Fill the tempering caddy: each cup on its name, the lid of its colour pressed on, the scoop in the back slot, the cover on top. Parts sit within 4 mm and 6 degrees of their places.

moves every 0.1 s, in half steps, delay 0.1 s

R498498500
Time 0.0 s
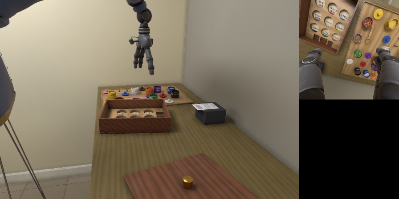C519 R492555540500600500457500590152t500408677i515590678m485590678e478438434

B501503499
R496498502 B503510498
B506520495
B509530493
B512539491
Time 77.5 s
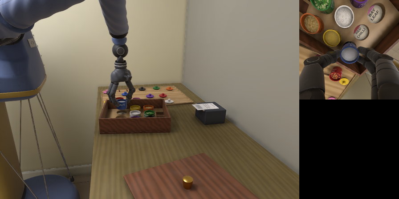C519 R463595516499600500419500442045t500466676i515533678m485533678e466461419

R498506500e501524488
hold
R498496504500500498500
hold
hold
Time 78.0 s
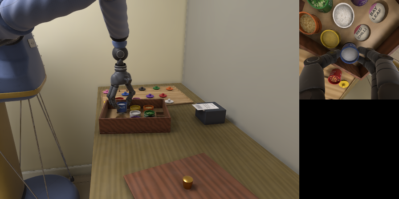C519 R463598516500600501419500442045t500466676i515533678m485533678e467466418

hold
R496502500
R496508502
R496514502
R498518502
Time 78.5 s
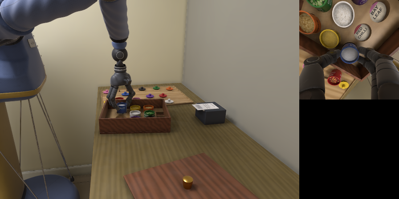C519 R463600516500600501419501442045t500466676i515533678m485533678e468467418

R498518502
R498514502
R498506500
hold
hold
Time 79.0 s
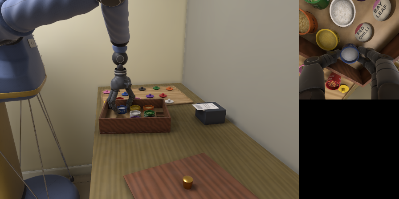C519 R463604516500600501419501442045t500466676i515533678m485533678e469470419

hold
Rt500507498i500495499m500494499
Rt500499500i500499500m500499500
R498496502t500498500i500502500m500501500
Rt500498500i500503500m500503500
R498490502t500497500i500504500m500504500
R498482502t500493500i500508500m500508500
R498462502t500490500i500510500m500511500
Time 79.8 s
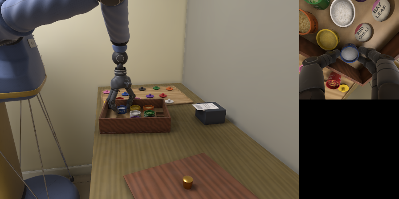C519 R463603516500600501419500442051t500462676i515536678m485536678e469470419

R496440504e485464489
R493424518t500495500i500505500m500505500e486452501
R490420535498498500500e495454520
R484446563e513464553
R480478589500496502500e526476586
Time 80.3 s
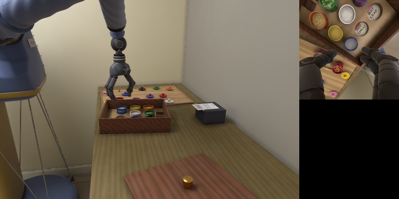C519 R462585521501600500419501441071t500453676i515546678m485546678e466459420

R477500601
R476512597500498500500
R476522585
R479528573502498500500e525522576
R485532549e517520553
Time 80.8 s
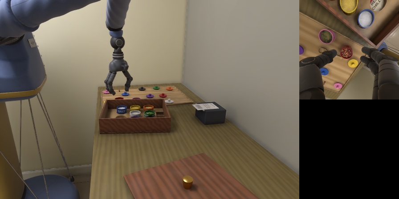C519 R457587544500600500420500440071t500452676i515546678m485546678e475457448

R492530528e512524529
R495520512
R498510504
R498502500500498498500
hold
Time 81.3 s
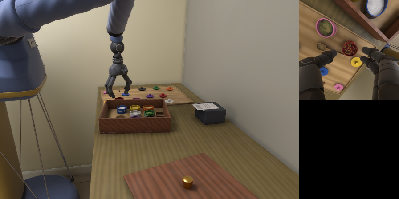C519 R455595551500600500421500439071t500452676i515546678m485546678e478461457

R498498502500500500500
R498498502
hold
hold
R498508500t500505500i500495500m500495500
R496518498
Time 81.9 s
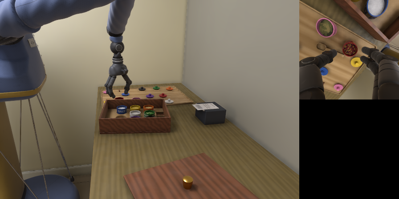C519 R455595551500600500421500439071t500452676i515546678m485546678e478461457

R496528498t500505500i500495500m500495500
R498534500t500505500i500495500m500495500
R498528502t500505500i500495500m500495500
R496520502t500505500i500495500m500495500
Rt500505500i500495500m500495500
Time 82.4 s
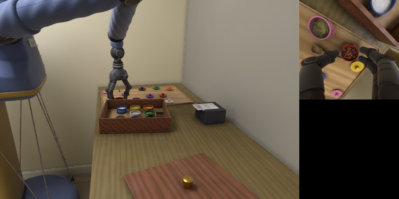C519 R455602551500600500421500439057t500460677i515539678m485539678e480467459

R498500500t500505500i500495500m500494500
Rt500505500i500495500m500494500
Rt500500499i500500501m500494500
Rt500505499i500497499m500496499
R498496502t500511497i500493498m500493498
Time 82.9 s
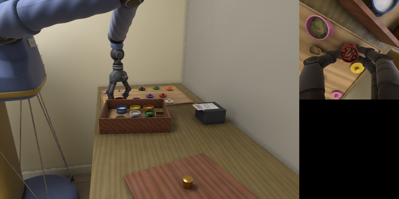C519 R455604551500600500421500439047t500464677i515534678m485533679e480468459

R498486502t500516496i500489497m500491497
R498474502m500490497
R498462502m500489497e491472491
R496456502
R496468502
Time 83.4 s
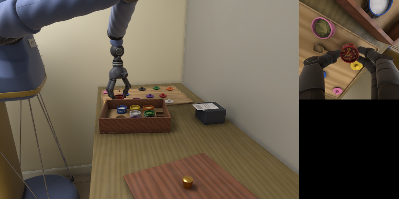C519 R455598551500600500421500439045t500466676i515533678m485533678e479464458

hold
hold
hold
R498484498
R499466492
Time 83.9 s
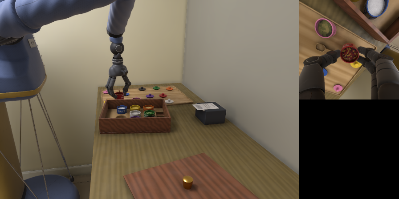C519 R455595551500600500421500439045t500466676i515533678m485533678e478462457

R504448470
R508442444500498500500
R511450423500496500500e466474402
R512464411500494500500e463484393
R514476405e461498389
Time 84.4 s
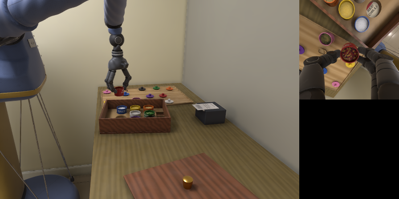C519 R457583537500600501422501437045t500466676i515533678m485533678e472455441

R514486403498496500500e459508389
R514492403498494500500e455516391
R514494405498494500500e453520395
R514500413498496500500e456524407
R511508423498496500500e461528423
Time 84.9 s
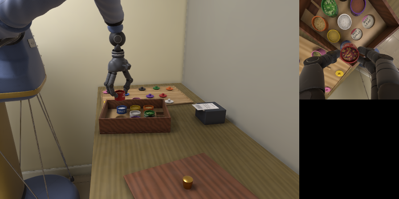C519 R462581509500600501426501433045t500466676i515533678m485533678e460456410

R508514444e472526444
R504518466e484522465
R501514484
R498508496
hold
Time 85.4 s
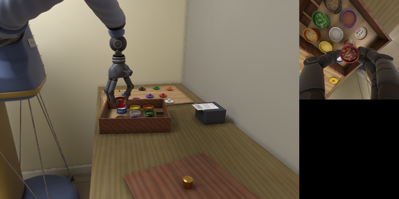C519 R464585498500600501427500432045t500466676i515533678m485533678e453462397

hold
hold
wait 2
R498504502
R498512500
R498524500
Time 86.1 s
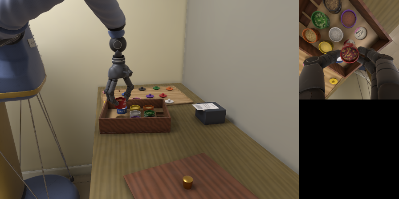C519 R464586498500600500427500432045t500466676i515533678m485533678e454462397

R498532500
R498536502
R498534502
R496526502e504516498
R496516502e502508500
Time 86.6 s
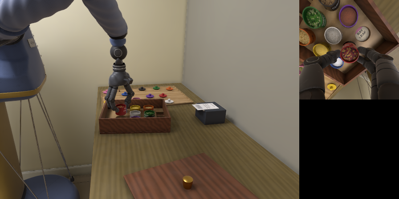C519 R464595498500600500427500432045t500466676i515533678m485533678e456468399

hold
hold
hold
hold
hold
R498502502
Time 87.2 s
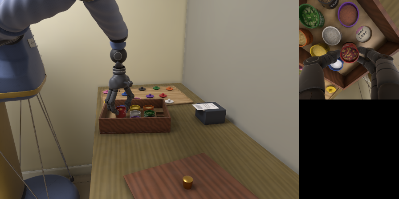C519 R464598498500600500427500432045t500466676i515533678m485533678e457468399

R498508502
R496516502
R496518502
R498518502
R498514500
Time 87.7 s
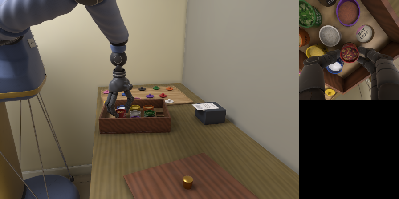C519 R464602498500600500427500432045t500466676i515533678m485533678e458471400

R498506500
hold
R498498502
hold
Rt500511498i500493499m500491498
Rt500504499i500497499m500497499
R498496502t500499500i500501500m500501500
Rt500498500i500502500m500502500
Rt500497500i500503500m500503500
R498490502t500496500i500504500m500504500
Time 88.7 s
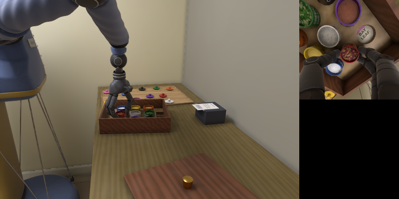C519 R464603498500600500427500432049t500464676i515535678m485535678e459472400

R498478502t500488500i500511500m500512500
R498460504t500490500
R499444508500504500500m500508500e486470493
R504446524500518500500m500503500
R509458543498530500500
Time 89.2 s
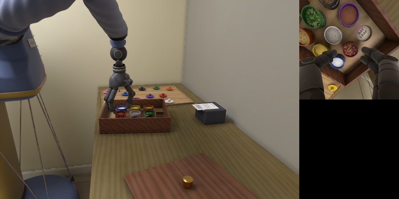C519 R464594499500600501424501435071t500453676i515546678m485546678e457468399

R515472553498536500500
R516480557500538500500
R516486559500538500500e525490548
R516490557500538500500e525490552
R516492559500538500500e525496550
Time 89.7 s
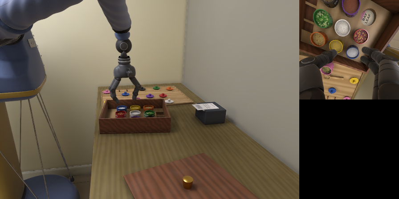C519 R469588514500600500406500465071t500452676i515546678m485546678e463462413

R516494559500538498500e525500550
R516496559500536498500e523500548
R516496559502536500500
R514498561502538500500
R516500561500538498500
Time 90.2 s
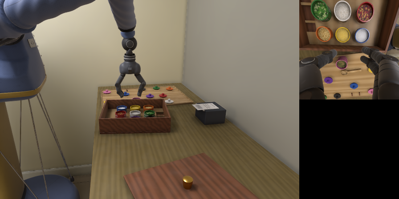C519 R474587530500600500400500501071t500452676i515546678m485546678e470460429

R516502559500536498500
R514504559500536500500
R514510555500536500500e519516549
R513516549500534498500e517518545
R508520537502524498500e512518531
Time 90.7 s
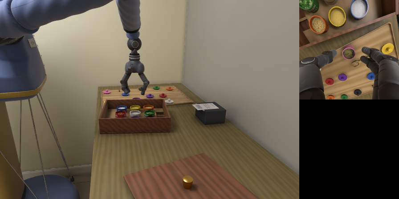C519 R479590546500600499407500536071t500452676i515546678m485546678e476463445

R504522524502514498500
R503516512500508498500
R500508504
R496502502
hold
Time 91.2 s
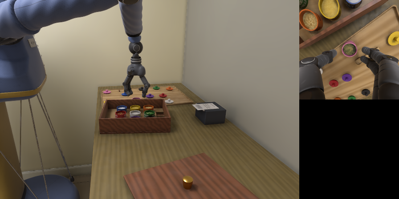C519 R481595550500600500411501545071t500452676i515546678m485546678e478466451

hold
hold
hold
R498508500t500505500i500495500m500495500
R498518500
R498528500t500505500i500495500m500495500
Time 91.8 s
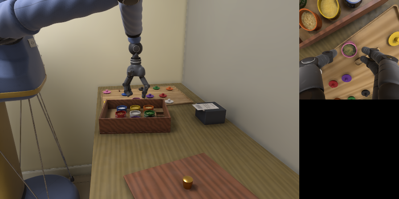C519 R481596550500600500411501545067t500454676i515544678m485545678e479467451

R498532500t500505500i500495500m500495500
R498526500t500505500i500495500m500495500
R498518500t500505500i500495500m500495500
R498508502t500505500i500495500m500495500
Rt500505500i500495500m500495500
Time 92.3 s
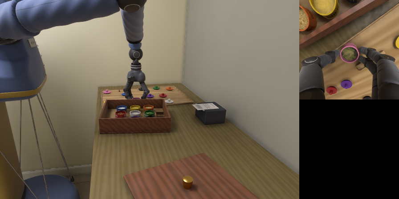C519 R481604550500600500411501545053t500462676i515537678m485537678e480472452

Rt500505500i500495500m500494500
Rt500499500i500495500m500494500
Rt500502499i500498499m500498499
R498496500t500509498i500495499m500495498
R496486500t500515497i500492498m500492498
R496474502t500515497i500491498m500491498
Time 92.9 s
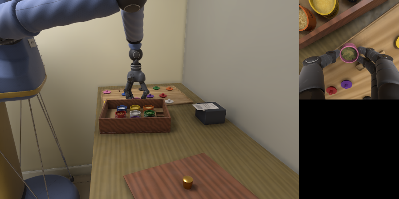C519 R481604550501600500411501545047t500464676i515533678m485533678e480473452

R498460502t500514496i500489497m500489497e495480492
R498456500t500514496e493476489
R498470502e495484492
Rm500489498e498496496
R498498502
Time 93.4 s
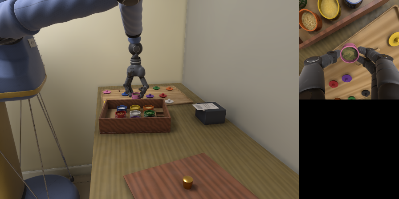C519 R481595550501600500411501545044t500466676i515533678m485533678e479467451

hold
R496494502
R496480498
R497462490
R490444465
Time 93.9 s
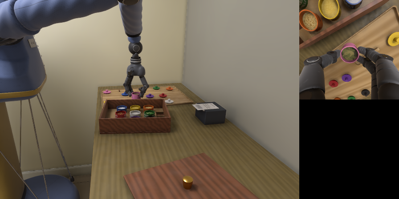C519 R481594550501600500411501545045t500466676i515533678m485533678e478466450

R484436437e471464422
R478448414500502502500e466476406
R474466402500502502500e463492397
R475482394e457500389
R475490394498502500500e455510391
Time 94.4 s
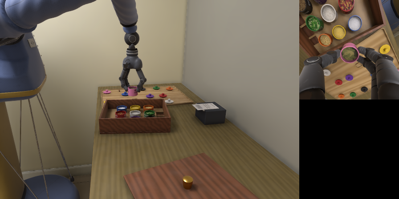C519 R476581531501600501411500546044t500466676i515533678m485533678e470459429

R475492394e451516391
R475494394498502502500e445520390
R473496394e439522392
R473498394498502500500e433528393
R476502402498504500500e434534401
